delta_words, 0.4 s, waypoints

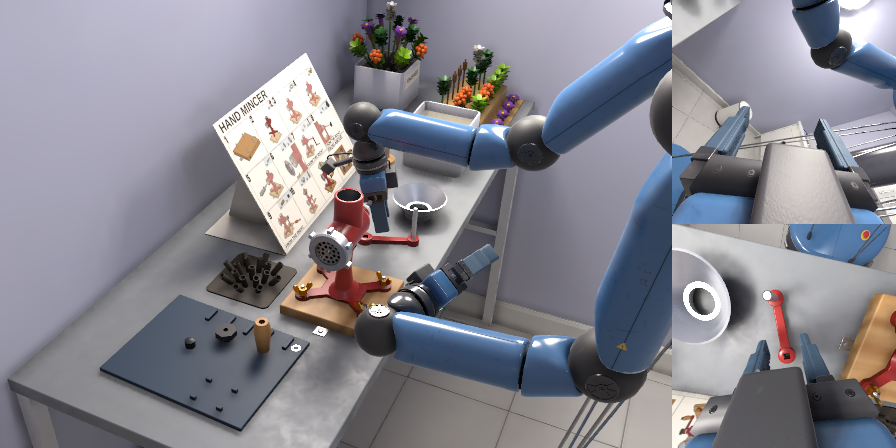R 106 841 1283, 21 98 -1, -6 0 -100, 45. L 236 744 989, 72 0 69, 37 -85 -38, 94. Base. Camera 901, 1 55 83, 100 -1 0

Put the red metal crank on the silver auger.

R right 1 down 44 away 2 ccw 1 L right 0 B500500500
